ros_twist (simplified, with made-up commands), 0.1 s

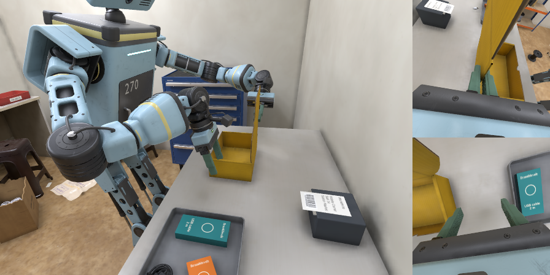R 462 -229 140, 30 0 -96, -1 -100 0, 79. L 570 84 173, -7 -82 -57, -100 7 2, 6. Base. Camera 595 -809 518, -24 87 -44, 97 25 -5

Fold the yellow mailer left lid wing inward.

right_twist: {linear: {x: -0.011, y: -0.279, z: -0.039}, angular: {x: 0.03, y: 0.51, z: 0.01}}
right_gripper: {position: 0.079}
left_twist: {linear: {x: 0.000, y: 0.000, z: 0.000}, angular: {x: 0.00, y: 0.00, z: 0.00}}
left_gripper: {position: 0.000}
cmd_vel: {linear: {x: 0.000, y: 0.000}, angular: {z: 0.00}}
